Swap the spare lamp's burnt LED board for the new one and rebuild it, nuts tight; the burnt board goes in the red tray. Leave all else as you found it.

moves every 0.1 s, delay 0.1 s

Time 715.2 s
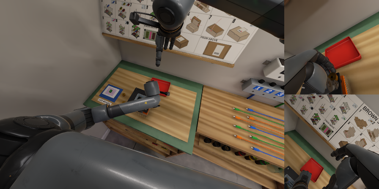C555 R516564345500600500527500596096t517487622i529606623m506607625r482607621e592527286 L516653356501600499509499400018t517471623i525437624m506436624r487458557e440612291 E516556

L500500502500450502500e555502497
L500500501500469502500
L500500501500489501500
hold
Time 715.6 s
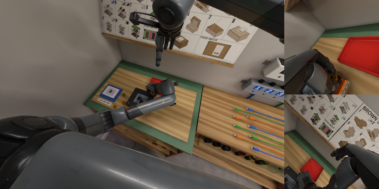C555 R516564345499600500527500596096t517487622i529606623m506607625r482607621e592526286 L516652356500600500562500421018t516471623i525437624m506436624r487458557e455612290 E516556

hold
L500500501500501501500t503487497i499506498m500505498r500499500
L500501501t501496499i500502499m500501499r500499500
L500501501500501500500t499500500i500499500m500499500r500501500
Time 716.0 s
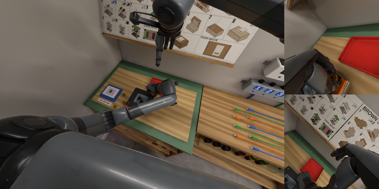C555 R516564345500600500527500596096t517487622i529606623m506607625r482607621e592526286 L516652357500600500562500422019t517472624i525437624m506436624r486457557e455612290 E516556

L500500500500505500500t500501500i500498500m500498500r500501500
L501499499500524500500t500501500i500498500m500498500
L501499498500543500500t500502500i500497500m500497500e454499505
L499498497500552500500t500505499i501494500m500495500r500500502
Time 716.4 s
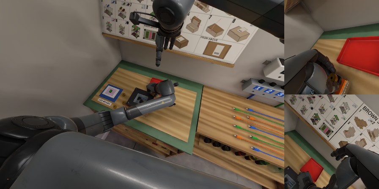C555 R516564345499600500527500596096t517487622i529606623m506607625r482607621e592526286 L516652356500600500540500409023t516474624i525435624m506434624r487458557e444612291 E516556

L499497498500554500500t500505500i501493501m500494501r500501505
L499498499499554500500r500502506e450480513
L500499500499554499500m500498500r500501506
L500499500500554499500t501500500i500499500r500500505
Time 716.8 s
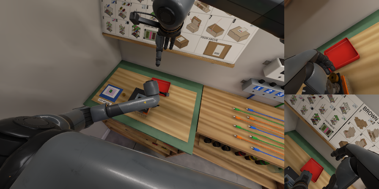C555 R516564345500600500527500596096t517487622i529606623m506607625r482607621e592527286 L517651356499600500462499408035t516479624i526428625m506428625r487460562e424604297 E516556

L500499500500553499500e472460529
L500499499499551499500r500500502
L500499499499548499500
L500499499499544499500
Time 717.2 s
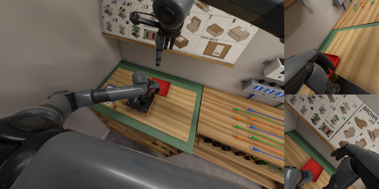C555 R516564345500600500527500596096t517487622i529606623m506607625r482607621e592526286 L517651356499600500408499462035t517479623i526427625m506427624r487460566e416587310 E516556

L500499499499542499500
L501498499499544499500
L501498499499546500500
L499499500499549499500
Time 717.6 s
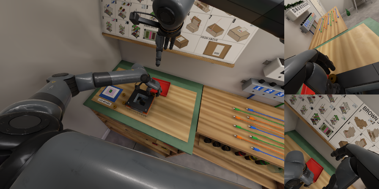C555 R516564345500600500527500596096t517487622i529606623m506607625r482607621e592526286 L516651356499600500402499518035t517479623i526427625m506427624r487460567e421580317 E516556

L499501500499552499500
L499502501499554500500
L499502502500551500500
L500500501499531500500
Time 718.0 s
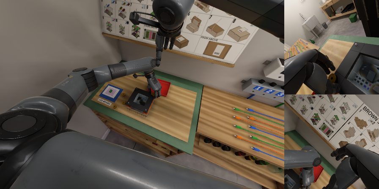C555 R516564345500600500527500596096t517487622i529606623m506607625r482607621e592526286 L516652356500600500450500587035t517479623i526427625m506427624r487460567e448578323 E516556

L500499499499511501500
hold
L499500500
hold
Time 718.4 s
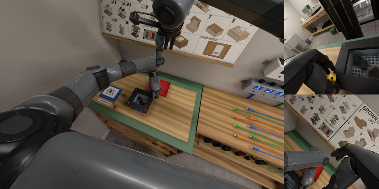C555 R516564345500600500527500596096t517487622i529606623m506607625r482607621e592526286 L515652356500600499467501594035t517479623i526427625m506427624r487460567e452577323 E516556

hold
hold
hold
L500500499501499500500t500495500i499506500m500505500
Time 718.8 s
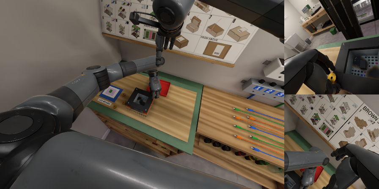C555 R516564345499600500527500596096t517487622i529606623m506607625r482607621e592526286 L515652356500600499467501594035t517479623i526427625m506427624r487460567e451577323 E516556

Lt500490500m500510500
L499500500500499500500t500493500i499506499m500505500
L500500500500498500500t500501500i499506500m500505500
Lt500497499i500503499m500501499
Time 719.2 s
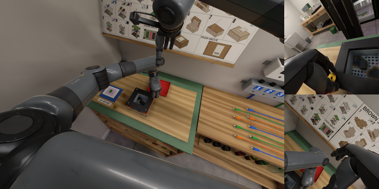C555 R516564345500600500527500596096t517487622i529606623m506607625r482607621e592526286 L516652356500600500465500594023t517474624i525434625m506434625r487460567e451577323 E516556

L501500499500495499500t501490498i500504499m500504499r500500498
L501499498501476500500t501483496i500506498m500506498r500500497
L502498497500457500500r500500497e451505494
L502498496500448499500t502482495i499508498m500507497r500500497
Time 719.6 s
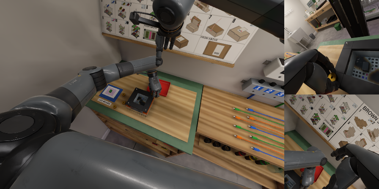C555 R516564345499600500527500596096t517487622i529606623m506607625r482607621e592526286 L515652356499600501442499582019t517473624i525437624m506437624r487460564e439579322 E516556

L503499496500447499500r500500497
L503499497500450500500r500500497
L503500499500453500500i500505498r500500497
L503500500500457499500
